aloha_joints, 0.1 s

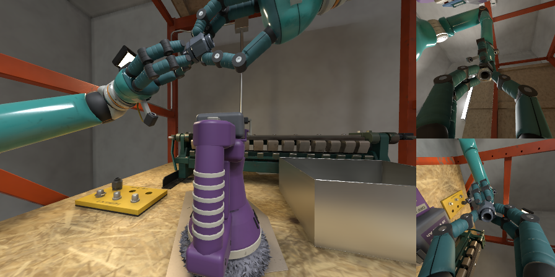R joints 75 64 -33 125 89 -41 15, 425 5 1248, 34 90 -26, 12 24 96, 20, tips 0 -19 144, 12 21 146, -12 15 146. L joints 62 44 -29 85 -17 70 1, 439 45 1239, -37 -89 28, 91 -29 28, 19, tips 0 18 145, 12 -19 146, -12 -16 146. Torso joints 479. Base. Camera 198 1 1105, 100 1 -1, 1 -100 0
[1.088, 0.773, -0.502, 1.487, -0.290, 1.229, 0.024, 0.15, 0.000, 0.018, 0.145, 0.012, -0.019, 0.146, -0.012, -0.016, 0.146, 1.305, 1.112, -0.571, 2.185, 1.559, -0.716, 0.260, 0.15, 0.000, -0.019, 0.144, 0.012, 0.021, 0.146, -0.012, 0.015, 0.146, 0.479, 0.000, 0.000, 0.000]

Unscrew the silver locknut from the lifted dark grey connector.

[1.124, 0.838, -0.618, 1.492, -0.166, 1.206, 0.413, 0.03, 0.000, 0.012, 0.143, 0.012, -0.011, 0.144, -0.012, -0.013, 0.145, 1.314, 1.102, -0.562, 2.161, 1.604, -0.742, -0.274, 0.04, 0.000, 0.004, 0.134, 0.012, -0.003, 0.136, -0.012, 0.003, 0.141, 0.479, 0.000, 0.000, 0.000]
